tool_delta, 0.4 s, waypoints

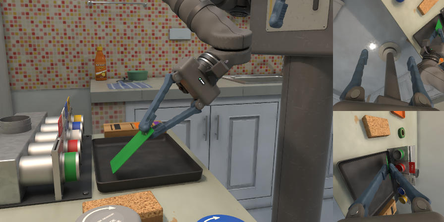R -36 163 573, -69 64 -34, -62 -76 -16, 0. L 241 -38 494, 0 100 0, -79 0 61, 124. Camera 1063, 0 22 98, 100 0 0

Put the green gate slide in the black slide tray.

R498462516500500500501 L500500500500500502500
